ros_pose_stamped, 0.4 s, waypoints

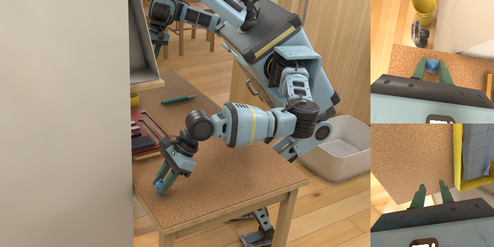R 517 -181 129, 21 -2 -98, 95 24 20, 35. L 635 579 47, 53 8 -84, 17 -99 1, 31. Base. Camera 845 1503 796, -25 -83 -50, -96 26 4
right_pose: {position: {x: 0.5172, y: -0.1808, z: 0.1289}, orientation: {x: 0.614, y: 0.782, z: 0.056, w: 0.092}}
right_gripper: {position: 0.0345}
left_pose: {position: {x: 0.6350, y: 0.5795, z: 0.0468}, orientation: {x: -0.956, y: -0.084, z: -0.279, w: 0.019}}
left_gripper: {position: 0.0307}
base: {forward: 0.0000, left: 0.0000, turn_left: 0.000}

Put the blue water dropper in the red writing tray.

right_pose: {position: {x: 0.5171, y: -0.1808, z: 0.1290}, orientation: {x: 0.614, y: 0.782, z: 0.056, w: 0.092}}
left_pose: {position: {x: 0.5765, y: 0.4354, z: 0.0694}, orientation: {x: -0.956, y: -0.084, z: -0.280, w: 0.019}}
left_gripper: {position: 0.0278}
base: {forward: 0.0000, left: 0.0002, turn_left: 0.000}
